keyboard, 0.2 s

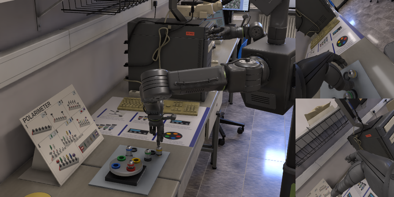R 311 400 1893, -89 15 -42, -42 6 91, 81, tips 13 -10 103, 18 89 104, 3 90 105, -11 90 102, -24 88 86. L 50 793 1544, -2 98 -19, -14 -19 -97, 46, tips 13 -10 104, 20 -68 105, 5 -69 106, -9 -34 56, -18 -33 50. Base. Camera 871, 0 36 93, 100 0 0

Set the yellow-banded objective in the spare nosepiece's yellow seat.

L> x1
